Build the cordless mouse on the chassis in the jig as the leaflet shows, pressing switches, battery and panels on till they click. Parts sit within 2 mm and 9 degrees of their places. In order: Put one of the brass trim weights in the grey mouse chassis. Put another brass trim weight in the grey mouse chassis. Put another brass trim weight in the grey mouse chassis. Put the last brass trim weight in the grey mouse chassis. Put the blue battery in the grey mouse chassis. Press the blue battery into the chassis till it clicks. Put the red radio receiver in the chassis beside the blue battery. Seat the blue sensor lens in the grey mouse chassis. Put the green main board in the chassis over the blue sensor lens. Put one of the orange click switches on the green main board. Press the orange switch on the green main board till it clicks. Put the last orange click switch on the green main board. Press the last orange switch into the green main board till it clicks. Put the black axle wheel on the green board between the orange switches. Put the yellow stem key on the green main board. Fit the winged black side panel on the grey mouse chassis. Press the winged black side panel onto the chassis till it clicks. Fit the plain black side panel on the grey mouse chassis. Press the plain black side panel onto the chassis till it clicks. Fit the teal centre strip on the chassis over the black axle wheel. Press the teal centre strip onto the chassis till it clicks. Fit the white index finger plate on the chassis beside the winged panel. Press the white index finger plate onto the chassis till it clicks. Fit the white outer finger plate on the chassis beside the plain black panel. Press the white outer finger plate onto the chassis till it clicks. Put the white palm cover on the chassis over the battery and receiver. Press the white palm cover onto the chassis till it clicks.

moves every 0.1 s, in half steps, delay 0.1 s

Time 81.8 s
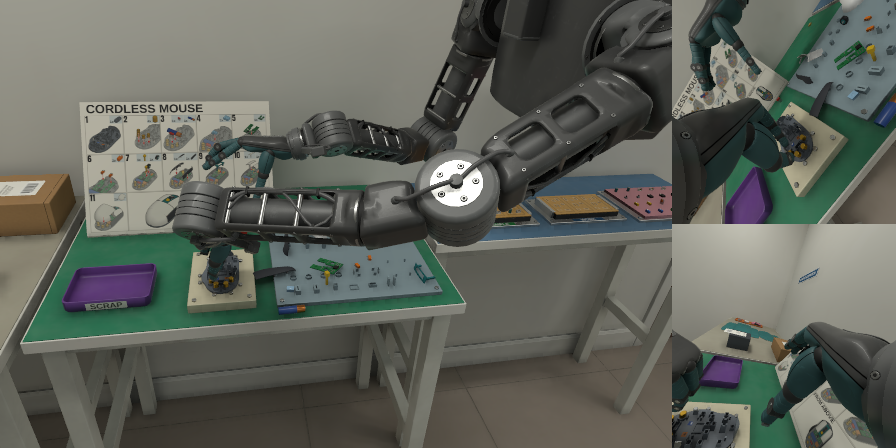C530 R453605474444580477417448518096t515488623i521606624m504606625r487607622e564602542 L450630434476597509490507401003t515466624i515439625m507457574r490460566e540566388

hold
L498492499
L499484497
L499478497
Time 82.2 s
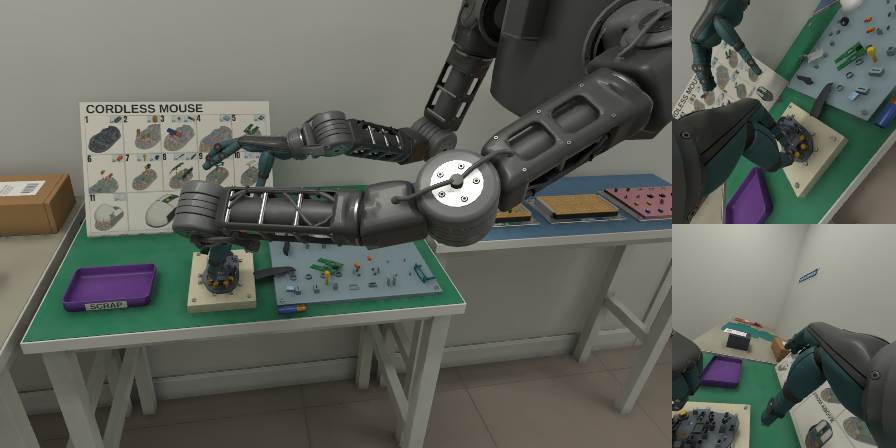C530 R453605474444580477417448518096t515488623i521606624m504606625r487607622e564602542 L450629434476597510490507401003t515466624i515439625m507457574r490460566e540566388

L501480498
L500486500
hold
hold
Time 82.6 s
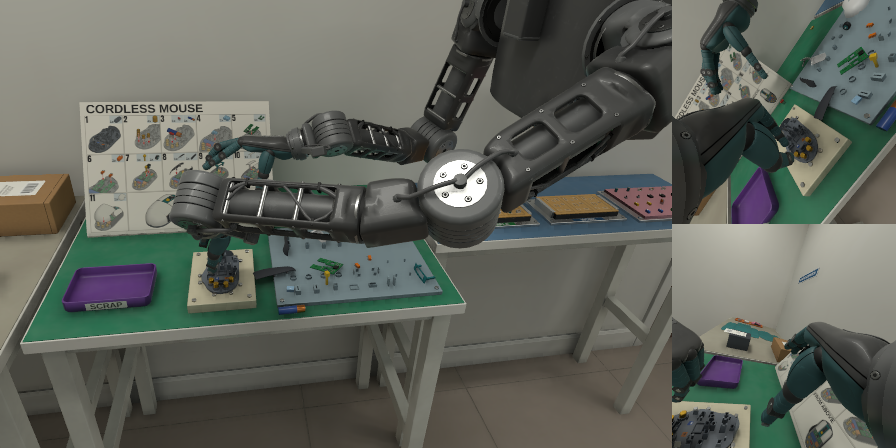C530 R453605474444580477417448518096t515488623i521606624m504606625r487607622e564602542 L450625433476597510490507401003t515466624i515439625m507457574r490460566e541565386

hold
L500480500
L501460498
L499448496
L499456496
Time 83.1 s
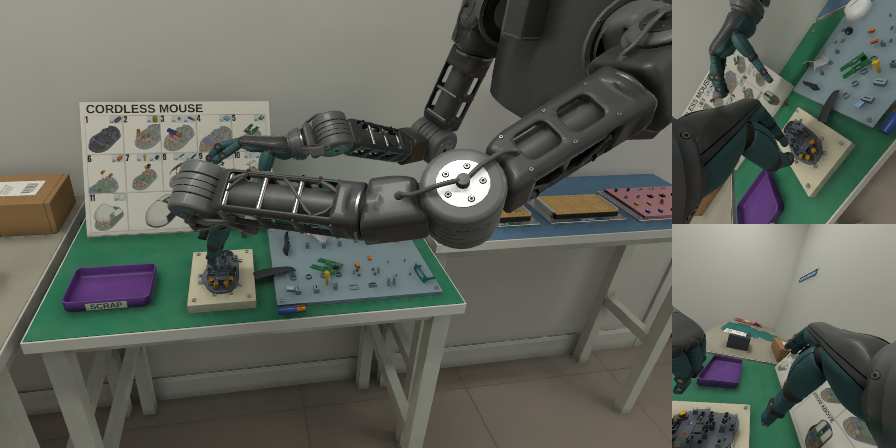C530 R453605474444580477417448518096t515488623i521606624m504606625r487607622e564602542 L450620433476597510490507401003t515466624i515439625m507457574r490460566e541564385

L500472500
L500488500
hold
hold
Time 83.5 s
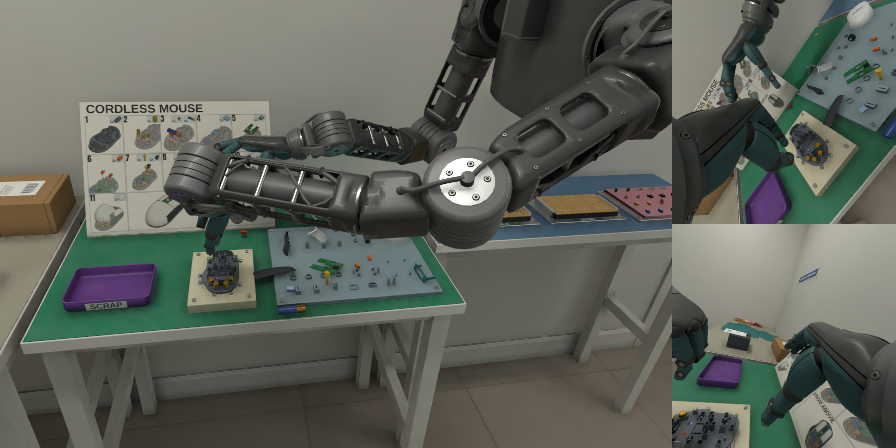C530 R453605474444580477417448518096t515488623i521606624m504606625r487607622e564602542 L450615433476597510490507401003t515466624i515439625m507457574r490460566e541563382

hold
L502502501
L507506504499500497500
L515514513497496495500
L525522522499492491500e514522502
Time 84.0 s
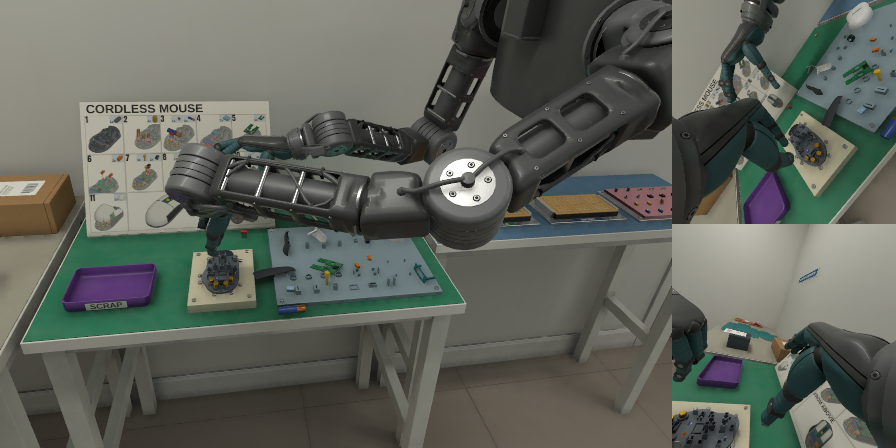C530 R453605474444580477417448518096t515488623i521606624m504606625r487607622e564602542 L451616433477597509490507401003t515466624i515439625m507457574r490460566e541563382

L537528528497488489500e522536503
L546534533496486486500e530546505
L554536536494480486500e539554504
L558536535494472486500e549560505
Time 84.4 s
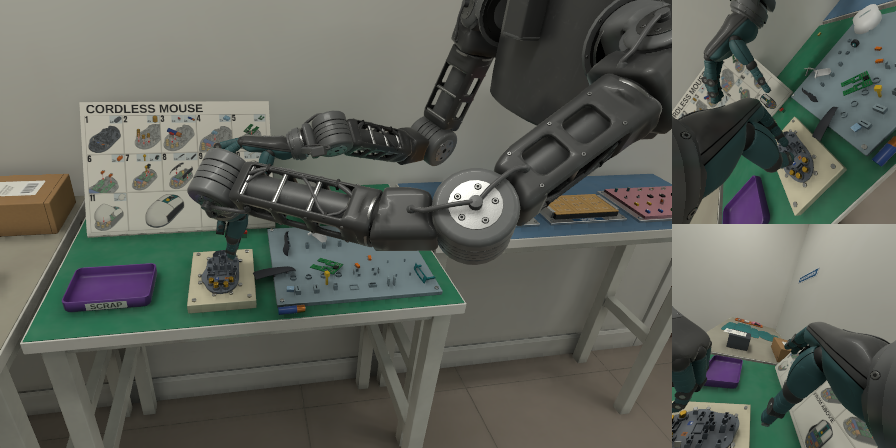C530 R453605474445580477417448518096t515488623i521606624m504606625r487607622e564602542 L459622439484599505499505400003t515466624i515439625m507457574r490460566e545569383

L563532528491466487500e559564506
L562528521491460487500e567566508
L561522513493452489500i500501500e573566508
L560512504495444490500e579562508
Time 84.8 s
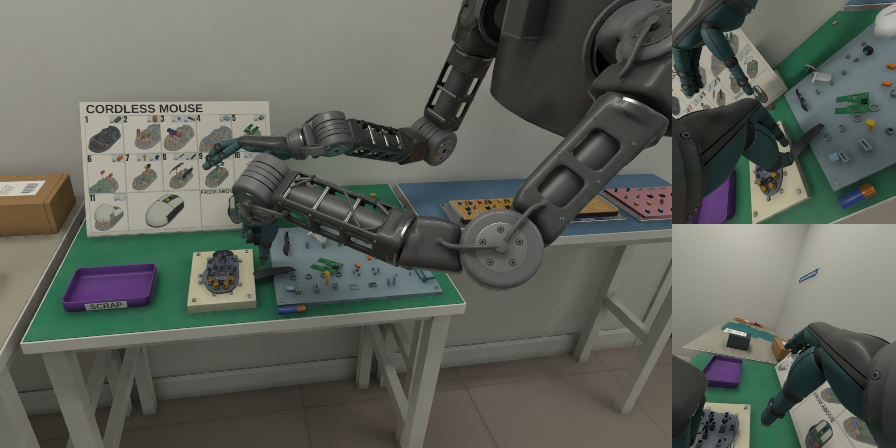C530 R453605474445580477417448518096t515488623i521606624m504606625r487607622e564602542 L472628444494600497524498403003t515466624i515439625m507457574r490460566e556582384

L555504490498438493500e586556508
L550496480499434497500e589552509
L545488468502430501500e591544509
L543480461503430503500e589538509
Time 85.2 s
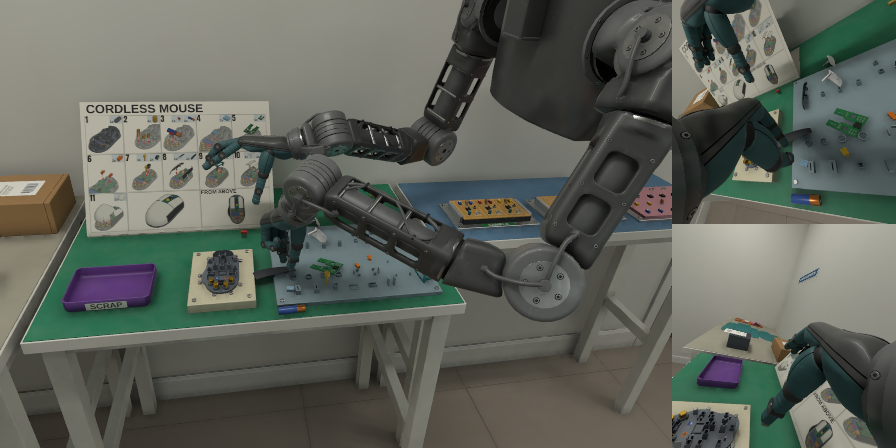C530 R453605474445580476417448518096t515488623i521606624m504606625r487607622e564602542 L483629441499600494563495422003t515466624i516440625m507457574r490460566e573593386

L540474452505430506500e585530510
L537470449506434508500e581524510
L533468447506438508500e573516508
L531470449506446508500
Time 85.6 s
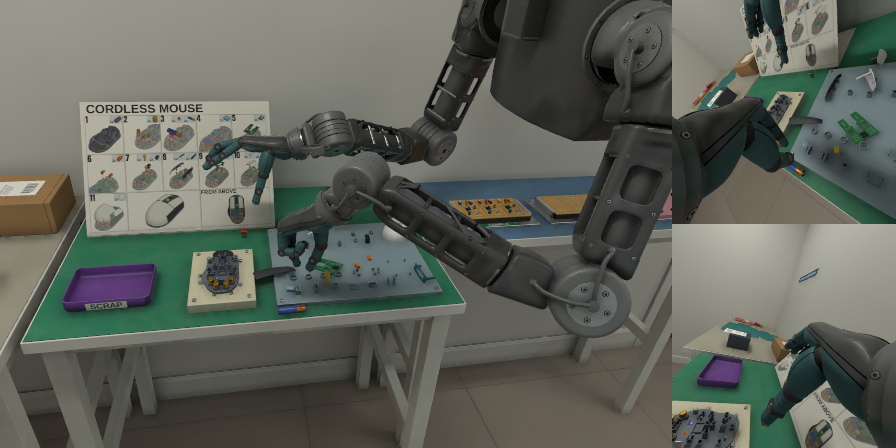C530 R453605474445580476417448518096t515488623i521606624m504606625r487607622e564602542 L491623432497600497591501460003t515466624i516440625m507457574r490460566e591600387

L525472453506454508500
L520476462504464508500
L515482473502476507500
L509490486501486504500
